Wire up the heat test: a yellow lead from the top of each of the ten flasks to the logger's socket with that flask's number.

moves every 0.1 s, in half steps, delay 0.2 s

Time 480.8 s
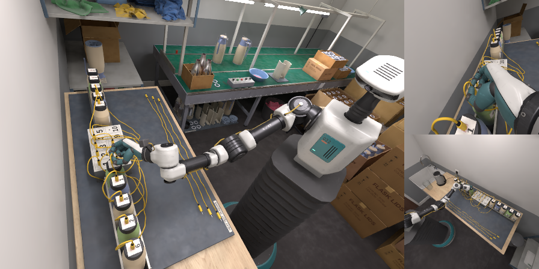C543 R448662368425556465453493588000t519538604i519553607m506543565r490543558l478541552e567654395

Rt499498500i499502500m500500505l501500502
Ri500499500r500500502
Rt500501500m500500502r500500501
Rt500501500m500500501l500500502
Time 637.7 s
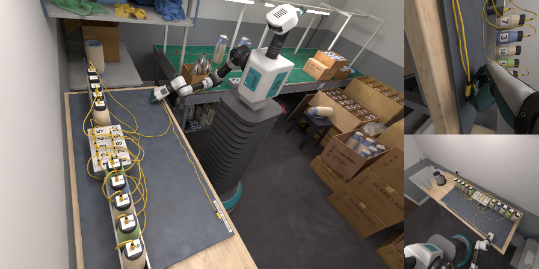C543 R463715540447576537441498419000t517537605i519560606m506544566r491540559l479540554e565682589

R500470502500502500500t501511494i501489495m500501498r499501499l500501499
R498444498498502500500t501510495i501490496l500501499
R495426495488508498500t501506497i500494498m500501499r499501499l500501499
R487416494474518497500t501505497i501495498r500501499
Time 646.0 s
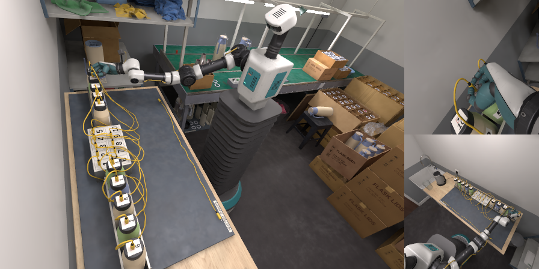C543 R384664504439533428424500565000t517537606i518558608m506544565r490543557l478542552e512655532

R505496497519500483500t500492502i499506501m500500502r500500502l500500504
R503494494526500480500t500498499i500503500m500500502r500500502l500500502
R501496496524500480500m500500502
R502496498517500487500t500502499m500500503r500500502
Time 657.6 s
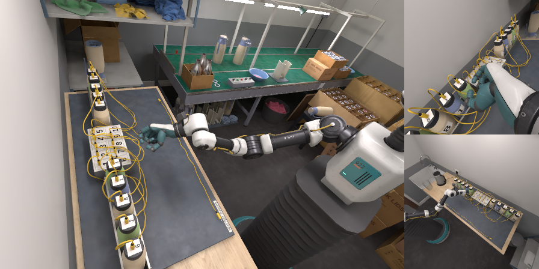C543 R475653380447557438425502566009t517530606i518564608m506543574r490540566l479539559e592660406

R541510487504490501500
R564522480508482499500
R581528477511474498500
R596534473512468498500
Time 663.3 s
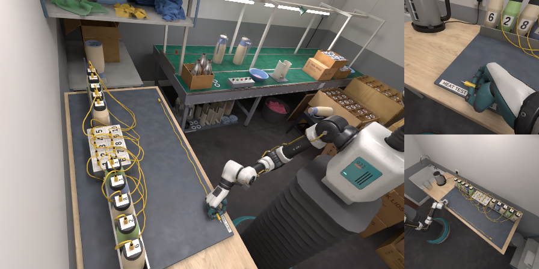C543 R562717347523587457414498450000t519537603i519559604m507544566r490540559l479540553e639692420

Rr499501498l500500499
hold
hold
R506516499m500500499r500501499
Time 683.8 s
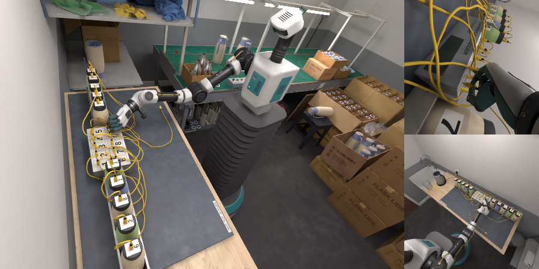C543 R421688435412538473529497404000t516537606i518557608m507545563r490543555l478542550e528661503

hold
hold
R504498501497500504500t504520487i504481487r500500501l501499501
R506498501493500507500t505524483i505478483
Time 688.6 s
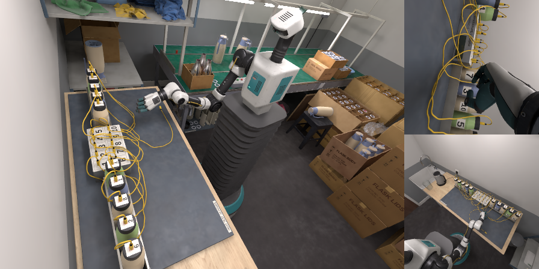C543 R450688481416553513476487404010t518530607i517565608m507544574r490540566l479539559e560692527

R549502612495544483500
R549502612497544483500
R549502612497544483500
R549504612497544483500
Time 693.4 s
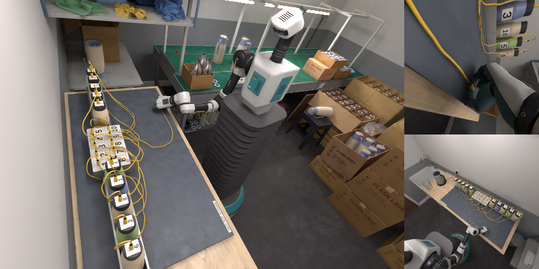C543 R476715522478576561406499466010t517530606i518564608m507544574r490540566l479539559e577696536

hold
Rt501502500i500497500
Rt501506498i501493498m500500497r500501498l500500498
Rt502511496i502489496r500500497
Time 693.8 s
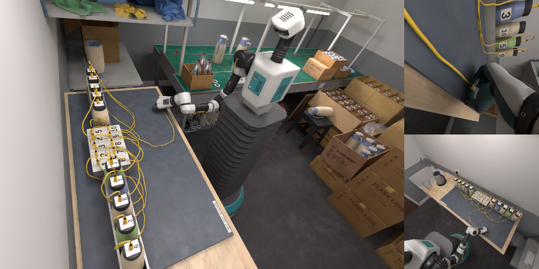C543 R476715522477576560406498466009t517530605i518565607m507544574r490540566l479539559e577696537

Rt502511496i502489496m500500497l501500497
Ri501492498m500500497r500500497
Rt502507498m500500497r500500497l501500498
R506518501t502507497i501491498m500500497l500500498
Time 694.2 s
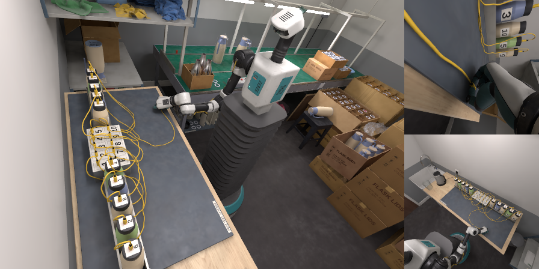C543 R476716522477576560406498466001t517536603i519561604m507544571r490540563l479539557e577696537

R506516501t502508497m500500497r500500497l500500498
R504510501i501490498m500500497l500500498
R504500501
R504490503t502509496i502489497m500500497r499501498l500501498
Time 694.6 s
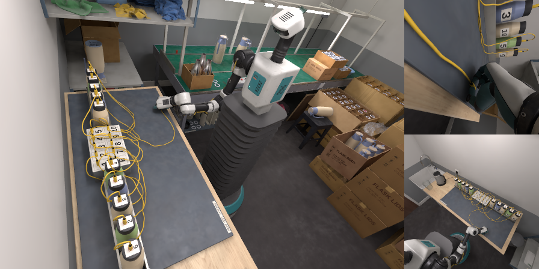C543 R476716521477576560406498466000t517537603i518561605m507544568r491540561l479539555e577696537

R502480502
R500460500500500500500m500501498r499501498
R499440496496502501500t501506497i501494497r500501498l500501499
R493420495483508503500t501505498i500496498m500501499
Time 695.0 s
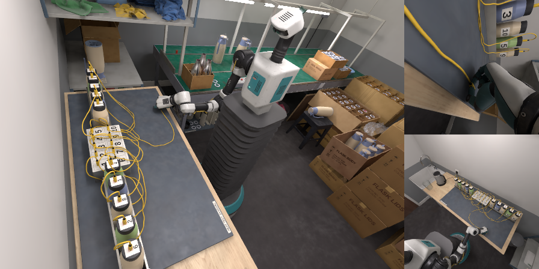C543 R476714522478577561406500466000t517537605i519559607m507544564r490541558l479540552e577696537

R481408495469516505500r500501499l500501499
R457412488458520507500r500502499
R436424483452522508500
R423436478452522510500
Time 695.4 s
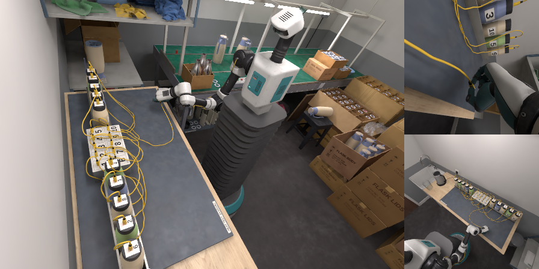C543 R475700521480583552404494472001t517536605i518559607m507545563r490542556l478541551e569695536

R417440475450524509500
R417444475450524509500
R417446475452524510500t500506497i501494497
R417448475452522510500t500507497i501493497
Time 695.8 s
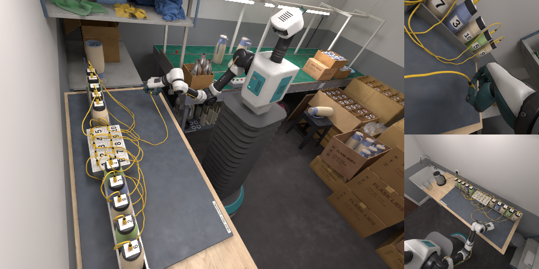C543 R459687516480595524402482492001t518536605i518559607m507545562r490543556l478541551e551688539

R417448475449522511500t501509496i502492496
R415448477449524511500t501510495i502490495
R415448475451524512500t502511494i502489494
R417448475452524510500t502512494i502488493
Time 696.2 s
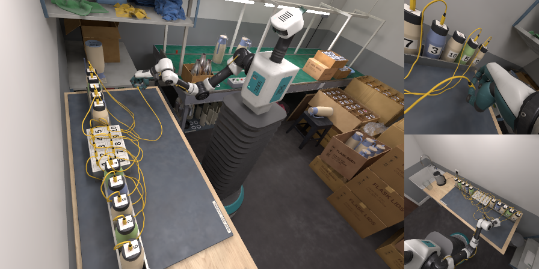C543 R441676510476597493404477516000t517537606i518559607m507545562r490543556l478541551e537679539

R417448473451522512500
R415450473449524511500t502512493
R418452471451524512500
R416456467451524512500
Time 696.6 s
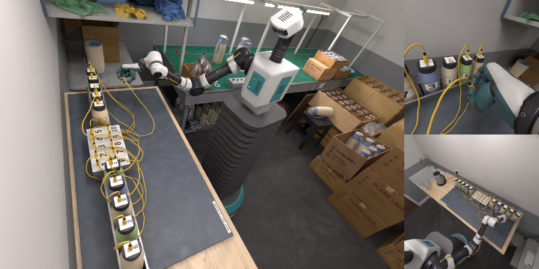C543 R425667504468589468409480537000t517537606i519559608m507545562r490543556l478541551e527670534

R419462463454522510500
R428478459460520509500
R443492455468516507500
R461504459481508505500
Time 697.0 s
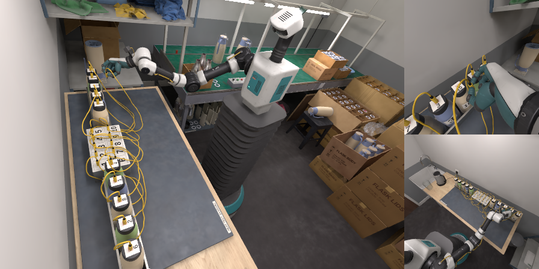C543 R406658498455571446418491557000t517537606i520559608m507545562r490543556l478541551e519659525

R475506467493504505500
R491504482
Rt502510495i501489494
R504496499500500500500t502506497i500493496
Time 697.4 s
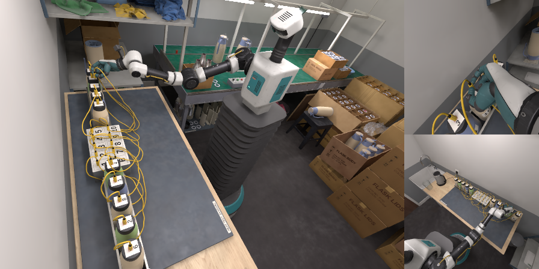C543 R393657489447558438424500565000t517537605i520559608m507545562r490543556l478541551e515650517

Rt501505498i499494497
R504496499i500494497
hold
hold
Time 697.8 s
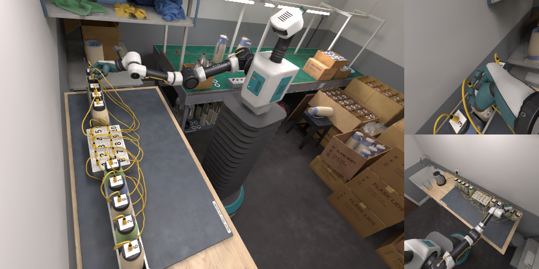C543 R393657488447557438424500565000t517537606i518559608m507545562r490543556l478541551e515649516

hold
R506496501
R508494501
hold
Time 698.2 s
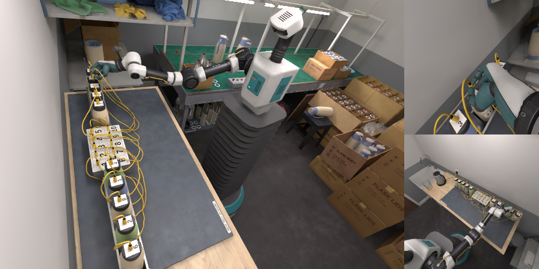C543 R393657488447557438424500565000t517537606i518559608m507545562r490543556l478541551e515649516

R506496501
hold
hold
hold
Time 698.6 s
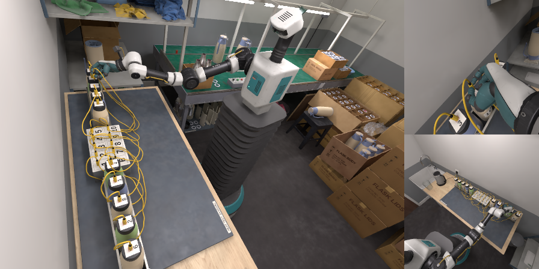C543 R393657488447557438424500565000t517537606i518559608m507545562r490543556l478541551e515649516

hold
R503506494
R500516488
R502518490498500498500
R503512496
R504508501500500500500
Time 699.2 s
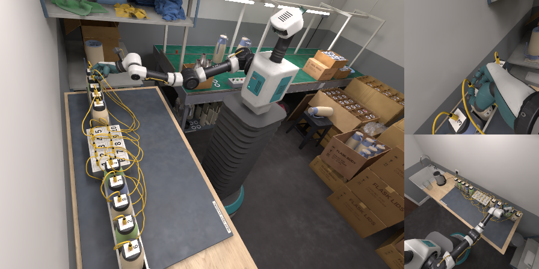C543 R393659487447557438424500565000t517537606i518559608m507545562r490543556l478541551e515649515

R504508501
R504508499
R504506499
R504504499
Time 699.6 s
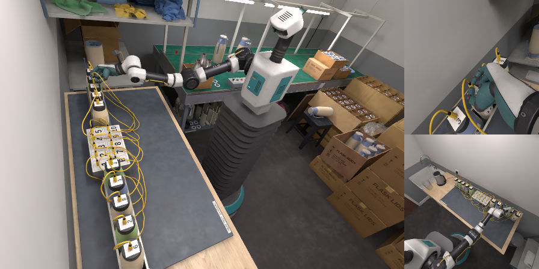C543 R393662486447558438424501565000t517537606i518559608m507545562r490543556l478541551e516649515

hold
Rt501507497i501493497
Rt501508496i501492496
Rt501509495i501491495
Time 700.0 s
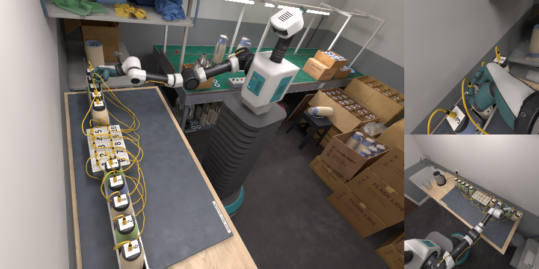C543 R393663486447557438424500565000t517537606i518559608m507545562r490543556l478541551e516650515

Rt501511494i502490494
Rt501512493i502488493
Rt502513493
hold
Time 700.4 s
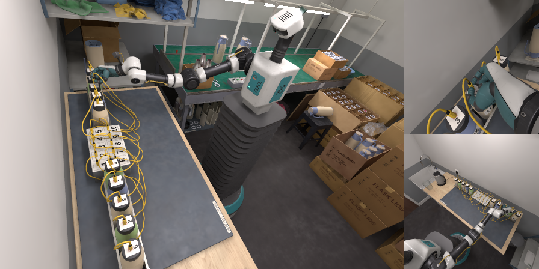C543 R393663486447557438424500565000t518537606i518559608m507545562r490543556l478541551e516650515

hold
hold
hold
R502494498t501507496i502492496
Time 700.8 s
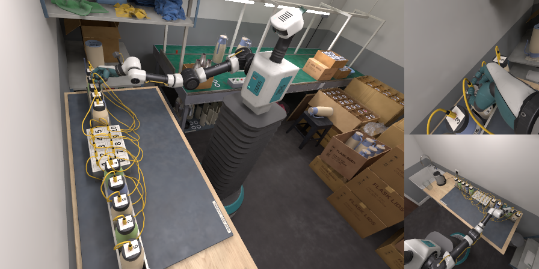C543 R393664486447558438424501565000t518537606i518559608m507545562r490543556l478541551e516650515

Rt500505497i501494497
R502496498
hold
hold
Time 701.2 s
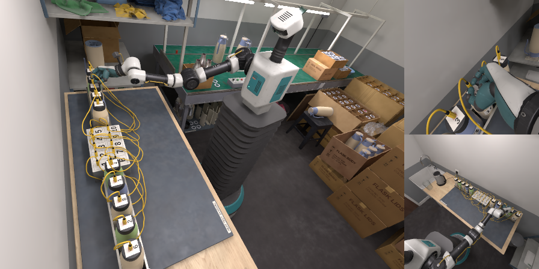C543 R392664486447558438424501565000t518537606i518558608m507545562r490543556l478541551e516649515

hold
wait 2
R504494501
R504492501
R504490501
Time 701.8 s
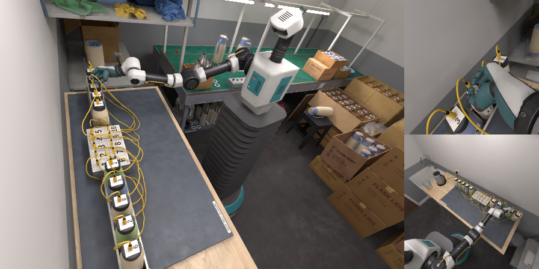C543 R392664486447558438424501565000t518537606i518558607m507545562r490543556l478541551e515649515

R504490501
hold
hold
hold
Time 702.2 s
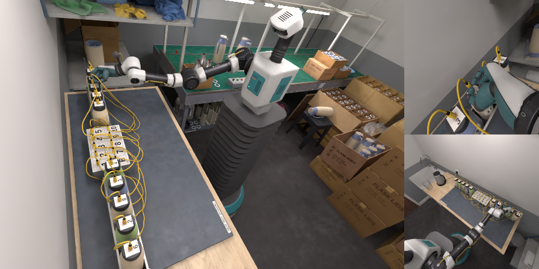C543 R392663486447558438424501565000t518537606i518558607m507545562r490543556l478541551e515649515

R504494501495500503500
R504496503489500504500
R505498505487500506500
R505496505486500508500
R506496503487500506500
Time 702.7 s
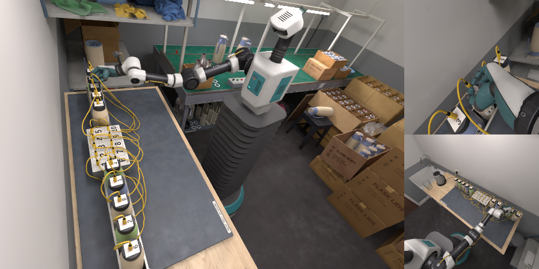C543 R392663486446555436424502565000t518537606i518558607m507545562r490543556l478541551e516650516

R504496501491500505500
R504496499495500503500
R504496499
hold
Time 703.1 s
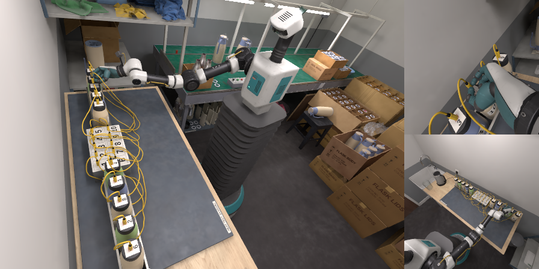C543 R392663487444547432424505565000t518537606i518558607m507545562r490543556l478541551e517653518

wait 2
R504500501
R504502499
R504504499
R504502499
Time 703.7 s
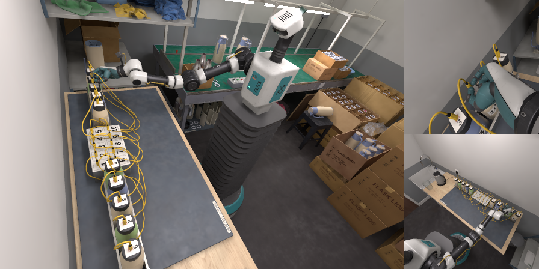C543 R392663487444546431424504565000t518537606i518558607m507545562r490543556l478541551e517654518

hold
R504500501
Rt501504498i501497499
Rt500500503i500499503m499499512r500497511l501498509
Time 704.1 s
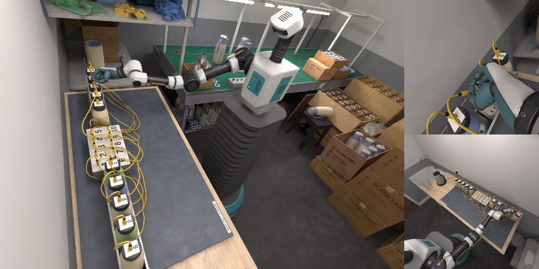C543 R392664487444546431424504565000t518541604i519554605m507545562r490543556l478541551e517654518

Rt500501503i500498503
Rt500502502i500497502
Rt499504500i500495499m500500503
Rt500505499i501495498
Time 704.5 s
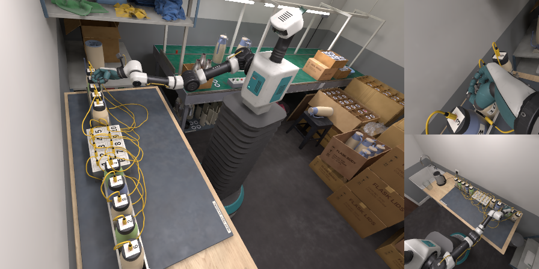C543 R392665487444546431424504565000t518541606i519553608m506543571r490540564l479539557e517654518

Rt500506499i501495498
Rt501505497i501495497r500500499l500500499
Rt502510493i502490493m500500497r500500497l500500497
Rt503514489i503486489
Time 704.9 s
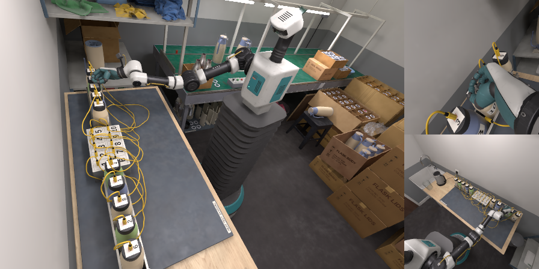C543 R392664487444546431424504565000t517542608i520552609m506543574r490540566l479539560e517654518

Rt502515490i503486490m500500497r500500497
Rm500500497r500500497l501500498
Rm500500497r500500497l501501498
Rm500500497r500500497l501501498
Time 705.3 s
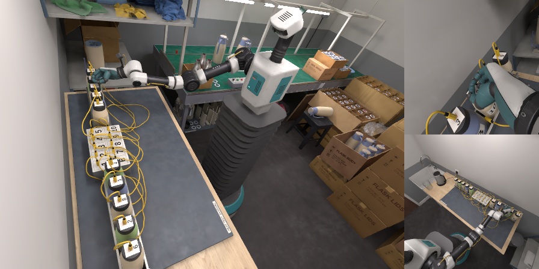C543 R392664487444546431424504565000t517543607i519552608m506543571r490540563l479539557e517654518

Rm500500497r500500497l500500498
Rm500500497l500500498
Rm500500497r500501497l500500498
Rm500500497l500501498
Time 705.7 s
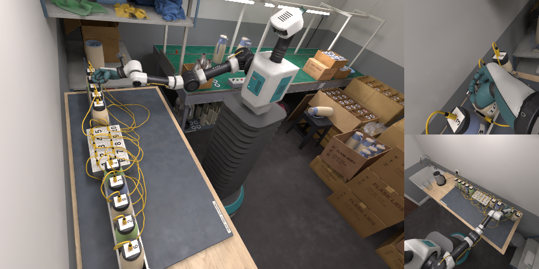C543 R392664487444546431424504565000t517543607i519552608m506544567r490540560l479540554e517654518

Rm500501498
Rm500501498r499501499l500501499
Rl500501499
Rm500501499r499501499
Rr500501499
Rr500502499
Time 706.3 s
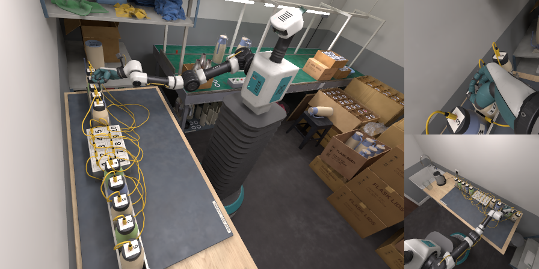C543 R392664487444546431424504565000t517543607i519552608m506545563r490542556l478542551e517654518

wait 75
R514486511
R531476522502500498500t502510493i502490493m500499502r500499501l500500501
R556482528509502494500t501499498i500501497m500499505r500499502l500500503
R576498528517502487500t500488499i498511499m500499510r500496506l501498507
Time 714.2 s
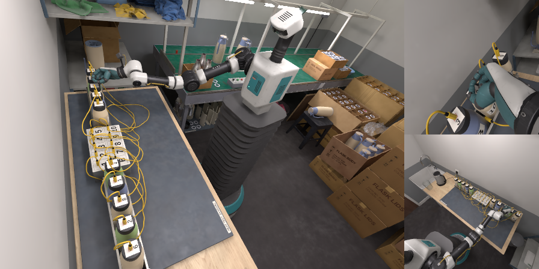C543 R393664488444546431424504565000t517543607i519552608m506545563r490543556l478542551e518655519

R588526521525504482500t500485501i498514500m500499508r500498506l501497507
R589550516530504479500m500500504
R570578508531506475500t500494500m500500502r500500502
R544590506530506477500m500500502r500500502l500500501
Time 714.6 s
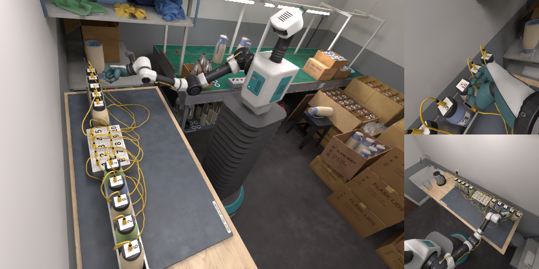C543 R407665494446557438426503567004t517534606i518561607m506544571r490540561l479540557e524666526

R519590497524504482500r500500502
R502576488516502489500r500500502
R493550484r500500502
R491532484502500498500
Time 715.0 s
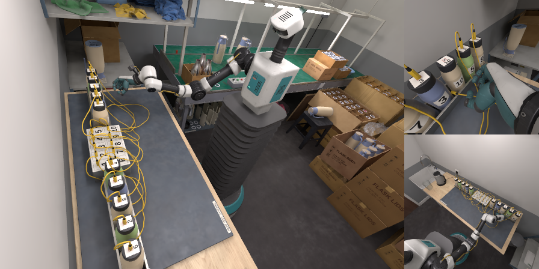C543 R417681496454575452429501570012t517528606i517566608m506543573r490540564l478539559e530672524

R494512489
hold
hold
R504496501
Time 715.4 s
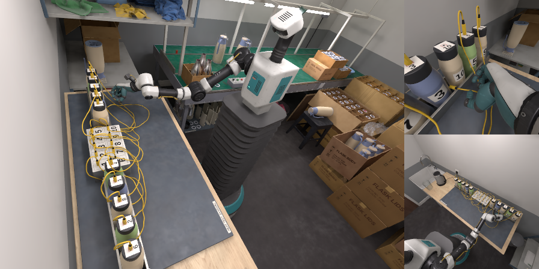C543 R415692493457579456429500570012t517528606i517566608m506543574r490540566l478539559e529671520

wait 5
R502496500
hold
hold
hold
R494508491
R485518481
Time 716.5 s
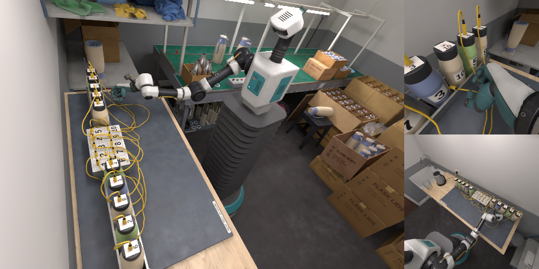C543 R414692493457579456429500570012t517528606i517566608m506543574r490540566l478539559e529671520

R482526475
R483522479
R489518484
R494512489500500500500
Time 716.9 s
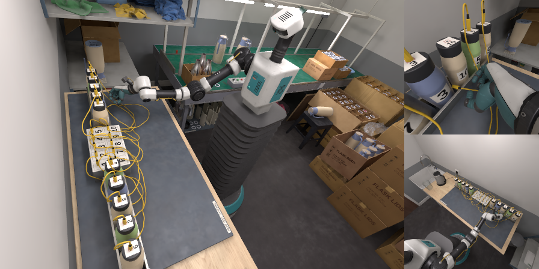C543 R411696490457579456429500570012t517528606i517566608m506543574r490540566l478539559e527668516

R495510491
R497508493
R499502496
R502500498
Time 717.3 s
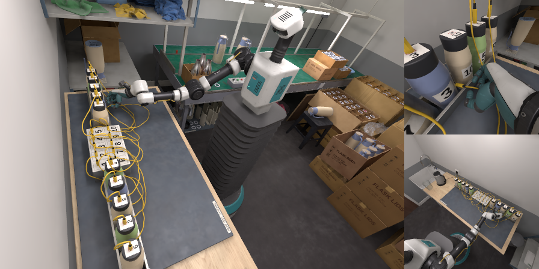C543 R409700487457579456429500570012t517528606i517566608m506543574r490540566l478539559e525664513

hold
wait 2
Rt500505500i500495500
hold
Ri501495500
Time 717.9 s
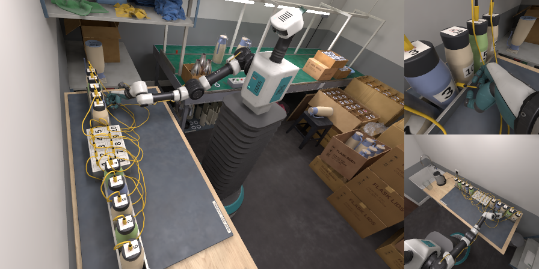C543 R408701487457579456429500570012t517528606i517566608m506543574r490540566l478539559e525663512

Ri501495500
Rt500501500i501495500
Rt500497500i500495500
Rt500496500i500495500
